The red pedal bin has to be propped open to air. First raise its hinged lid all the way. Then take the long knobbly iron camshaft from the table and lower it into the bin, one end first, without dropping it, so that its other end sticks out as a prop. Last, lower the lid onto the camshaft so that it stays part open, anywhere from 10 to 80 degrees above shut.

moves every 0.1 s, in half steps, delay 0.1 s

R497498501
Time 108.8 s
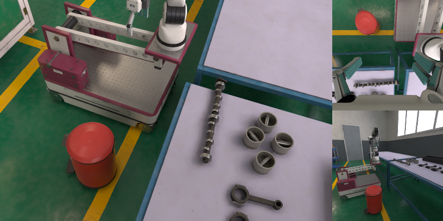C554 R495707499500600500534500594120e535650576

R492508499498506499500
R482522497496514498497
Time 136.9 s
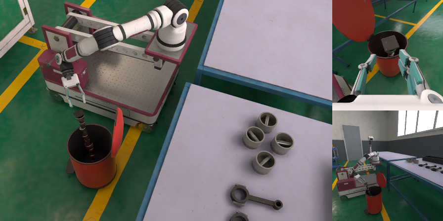C554 R417836497534552422407511466058e458750525

R500378500533502503500e554390453
R503378499532502500500e557400463
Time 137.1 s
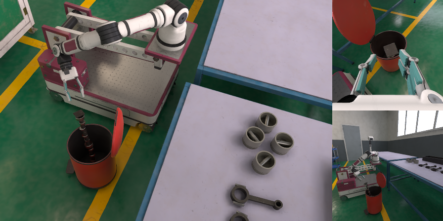C554 R417823497532562429406513469058e463737519

R509380493532504502500e565408464
R517380485533504503496e576412462
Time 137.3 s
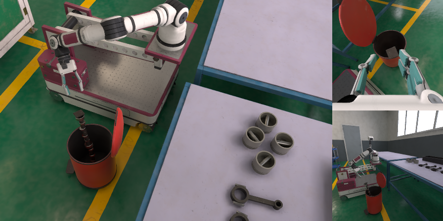C554 R418810497531571436405517472058e469726515

R530386474533506503500e588420461
R546396463531506504500e599430459
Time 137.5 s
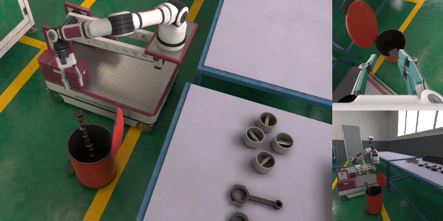C554 R420798495529579445405518476054e478716511

R562416450531506504500e609446456
R572436441533506505497e615462457
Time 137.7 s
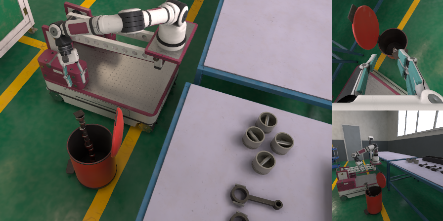C554 R426787490526585454404519481054e489708506

R582458432532506507500e618478456
R589474426530506506500e619492458
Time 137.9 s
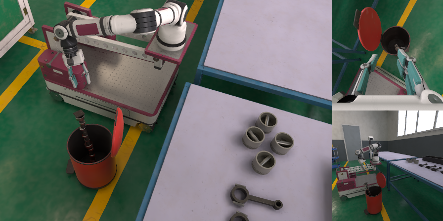C554 R435781483523591464403519486051e501703502

R591490427530508506500e613508462
R591498427531508509500e607520466
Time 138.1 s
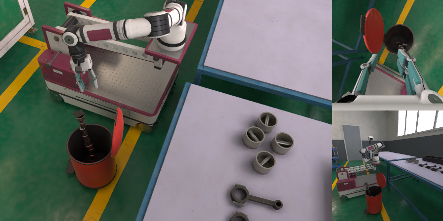C554 R445780475520595474402518491051e514702497

R589502426529508508500e600528472
R585502429527508509497e587532478
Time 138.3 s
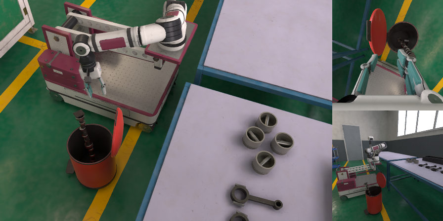C554 R455780467516598485401515496051e527704493

R581500434523506507500e571530484
R568500446516504504500e552524489
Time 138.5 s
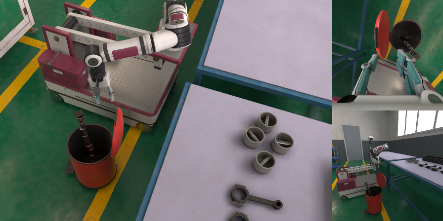C554 R465781459512599495401512500048e537707491

R548498462e533514494
R529498477
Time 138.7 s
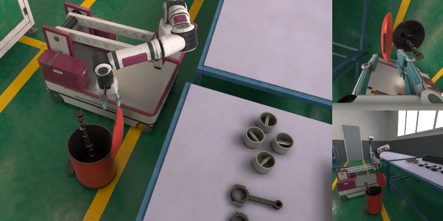C554 R470781454510599499401510502048e543710490

R513498490
hold
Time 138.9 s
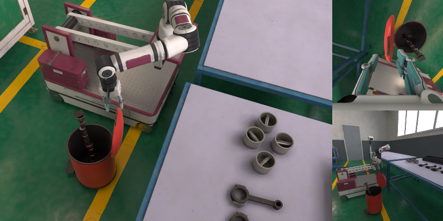C554 R474781451510599500401510502048e545711489

hold
hold
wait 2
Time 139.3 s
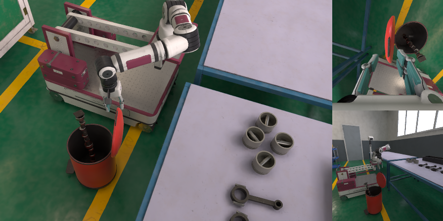C554 R474781451511599500401511502048e546711489

R497494503
hold
hold
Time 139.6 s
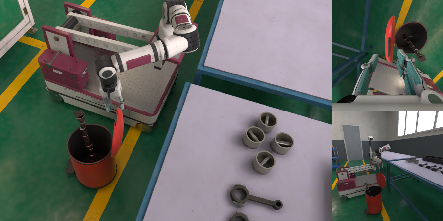C554 R474781451511599500401511502048e545711489

hold
R503514499500502500500
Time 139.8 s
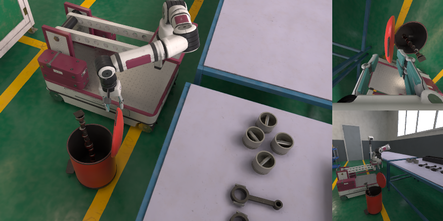C554 R474781451511599500401511502048e545711489

R508534497500502500495
R512548498
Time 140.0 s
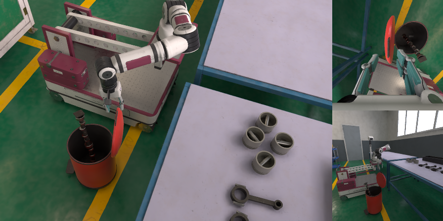C554 R474784451511599500401511503048e545711489

R509554499500502500491
R500550500e502532490
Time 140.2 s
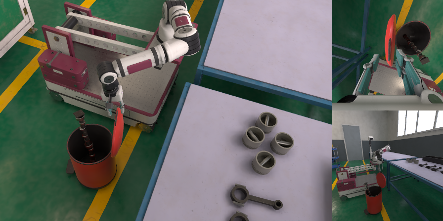C554 R476790450511599500401511503040e546714488

R488540502496500500494e493528491
R469524502492500499500
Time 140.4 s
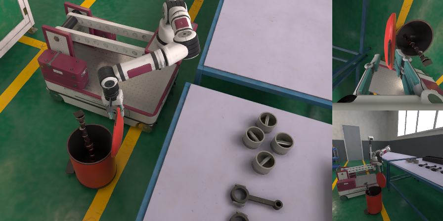C554 R476794450511599500401511504038e547717487

R449506503489502495496
R429502505479504487500
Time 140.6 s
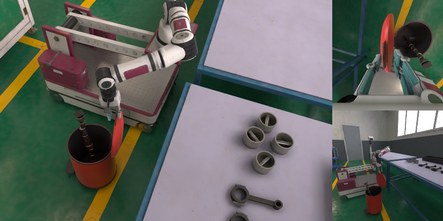C554 R471798450512599496401512504029e544719487

R418504505468506478500
R413510505464508472500e370502516
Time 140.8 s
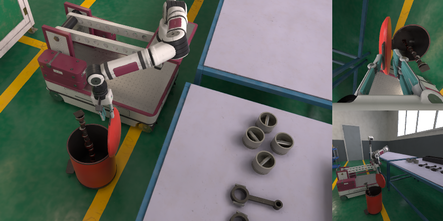C554 R463799450517598487402518504027e535718487

R414516503462510467500e360518524
R416522504463512465500e355530535
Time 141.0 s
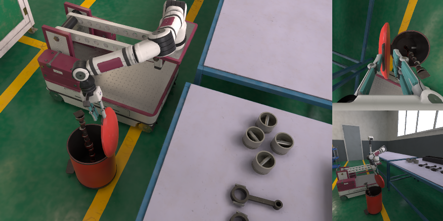C554 R456800451525594477404527504027e521718489

R415522506463516465500e358540545
R416530509465518464500e362552556
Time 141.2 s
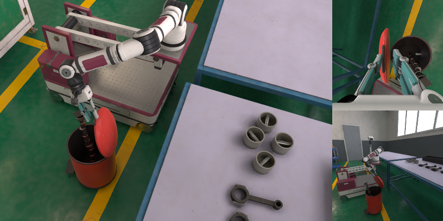C554 R445803451538583460410543503027e505721492

R421536508465520464500e373566562
R426542506467522465500e389582564
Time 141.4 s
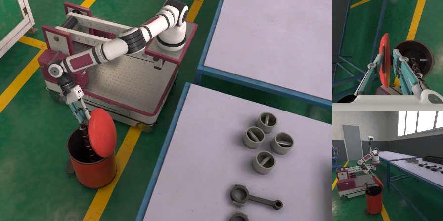C554 R436807452545572447417555503027e490727498

R430546506470524468510
R437554506473522480500
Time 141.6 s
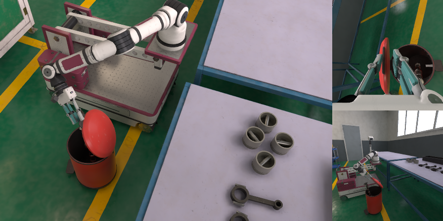C554 R429811452548562438423563503027e477735505

R442560504480518492530
R456558501488510497500
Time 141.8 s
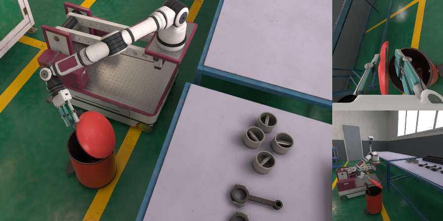C554 R421818453547550427429570502041e469744512

R470554500496506500535
R484546498
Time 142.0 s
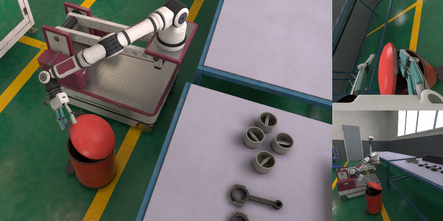C554 R416825453546547424430571502063e464753518

R493540497500500500534
R498534495
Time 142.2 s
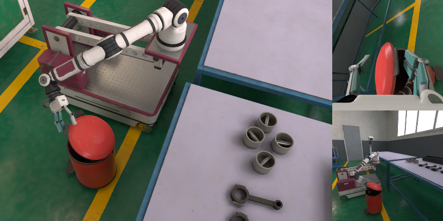C554 R415830452545547424430571502087e462759521

R502526494
R502512496
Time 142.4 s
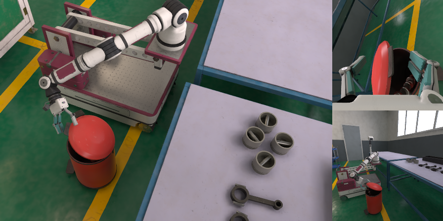C554 R415834452545547424430571502104e461764524

hold
hold
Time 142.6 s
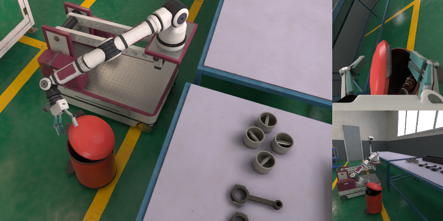C554 R415835451545547424430571502104e461766524

hold
hold
R502498501
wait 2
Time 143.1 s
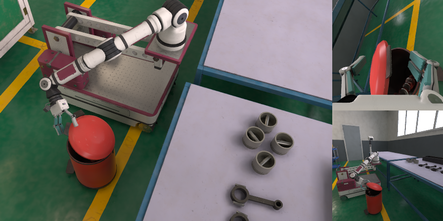C554 R415835451545547424429571502104e461766524

R502496501
hold
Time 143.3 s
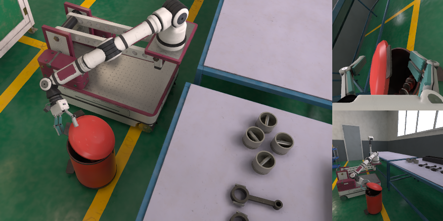C554 R415835451545547424429571502104e461766524

hold
R492490514500500500503
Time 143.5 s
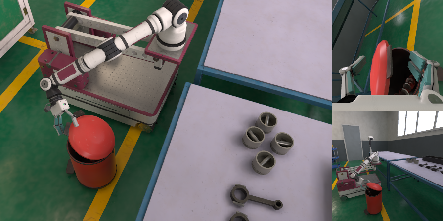C554 R416835451545547424430571502104e461766524

R484480528500500500508
R473472545
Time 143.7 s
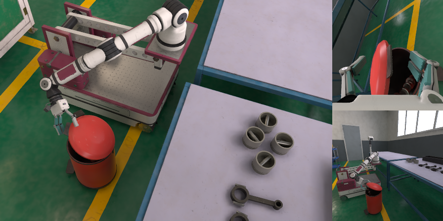C554 R415835452545547424430571502104e461765524

R466466557500500500504
R461466568e478490528
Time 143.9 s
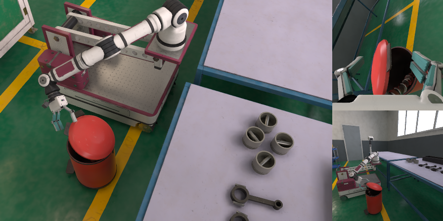C554 R412832457545547424429571502112e459763525

R459468572500500500503
R461474568
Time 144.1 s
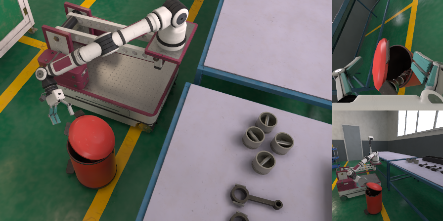C554 R408828464545547424429571503116e457761528

R467478558
R476484542
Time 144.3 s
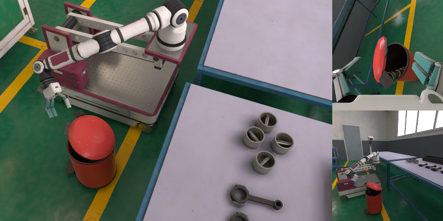C554 R403826471544548424429571503119e454760533

R484488528
R493494512
